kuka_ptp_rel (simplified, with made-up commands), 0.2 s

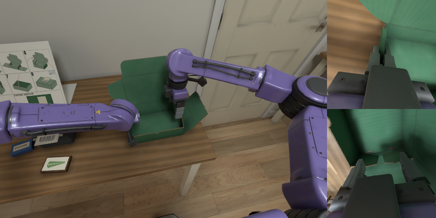R joints 98 39 85 95 -49 -109 -2, 526 -149 94, 0 0 -100, 100 3 0, 80. L joints 107 26 65 111 -96 -80 115, 537 47 55, 57 1 -82, -2 -100 -2, 13. Torso joints 658. Base. Camera 125 -16 570, 64 -13 -76, -21 -98 0

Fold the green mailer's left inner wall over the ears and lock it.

L: PTP_REL {A1 -0.07, A2 0.09, A3 0.05, A4 -0.08, A5 -0.04, A6 0.20, A7 -0.26}
L: GRIP(8.0)
